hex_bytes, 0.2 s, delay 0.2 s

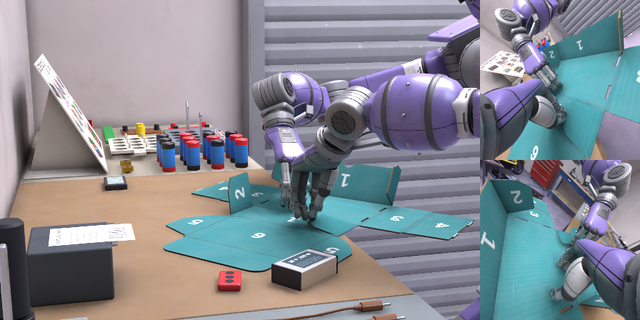R 97 360 1330, -7 100 -3, 28 -1 -96, 44, tips 13 18 124, 21 79 126, 4 77 125, -12 78 122. L 124 352 1196, -15 99 -3, 35 2 -94, 0, tips 15 -45 123, 21 -53 126, 3 -48 125, -12 -47 122. Base. Camera 1197, 0 21 98, 100 1 0

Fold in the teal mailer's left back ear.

7ED7D28028218028EA69D80D7FC7FD7FE7F17FF8008008008008008007757AB805800800800FFF7FA8488238077C68178037EE80E8007E6800800800800
